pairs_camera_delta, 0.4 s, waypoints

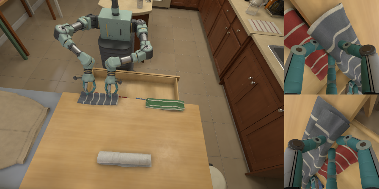R -410 -18 1163, -10 93 35, 3 -35 94, 23, tips 0 -22 146, 16 10 145, -16 10 145. L -241 -2 1165, -10 93 35, -3 35 -94, 28, tips 0 23 146, 19 -11 146, -18 -10 147. Base. Camera 1848, 7 -57 -82

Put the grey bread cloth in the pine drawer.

R: position x=+0 y=+0 z=-3 rotation rx=+0.9 ry=+0.4 rz=-0.2 grip=-8 thumb thumb_x=+0 thumb_y=+5 thumb_z=+1 index index_x=-4 index_y=-3 index_z=+2 middle middle_x=+4 middle_y=-3 middle_z=+2 | L: position x=+0 y=+0 z=-4 rotation rx=+0.8 ry=+0.0 rz=+0.1 grip=-13 thumb thumb_x=+0 thumb_y=-8 thumb_z=+0 index index_x=-6 index_y=+4 index_z=+0 middle middle_x=+6 middle_y=+3 middle_z=+0 | base forward=+0 left=+0 turn_left=+0.0
